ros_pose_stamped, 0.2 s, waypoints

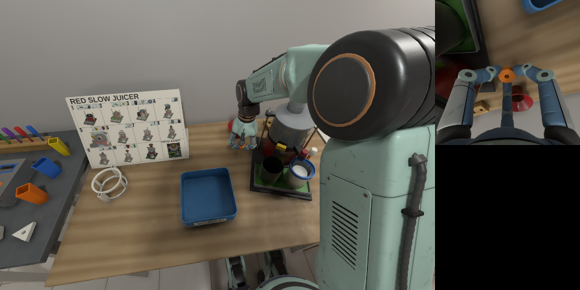R 477 40 103, 0 0 -100, 79 62 0, 23, tips 0 -20 146, 17 9 145, -17 9 145. Base. Head -8 51. Camera 56 200 644, 62 -9 -78, -14 -99 0
pose: {position: {x: 0.4766, y: 0.0404, z: 0.1029}, orientation: {x: 0.437, y: 0.899, z: -0.002, w: 0.001}}
gripper: {position: 0.0233}
thumb: {thumb_x: 0.0000, thumb_y: -0.0200, thumb_z: 0.1460}
index: {index_x: 0.0171, index_y: 0.0091, index_z: 0.1452}
middle: {middle_x: -0.0172, middle_y: 0.0092, middle_z: 0.1455}
base: {forward: 0.0000, left: 0.0000, turn_left: 0.000}
head: {pan: -0.139, tilt: 0.890}

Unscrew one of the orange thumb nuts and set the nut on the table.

pose: {position: {x: 0.4741, y: 0.0510, z: 0.0529}, orientation: {x: 0.503, y: 0.864, z: 0.002, w: -0.001}}
gripper: {position: 0.0087}
thumb: {thumb_x: 0.0000, thumb_y: -0.0079, thumb_z: 0.1401}
index: {index_x: 0.0058, index_y: 0.0005, index_z: 0.1391}
middle: {middle_x: -0.0056, middle_y: 0.0005, middle_z: 0.1386}
base: {forward: -0.0002, left: -0.0001, turn_left: 0.000}
head: {pan: -0.136, tilt: 0.890}
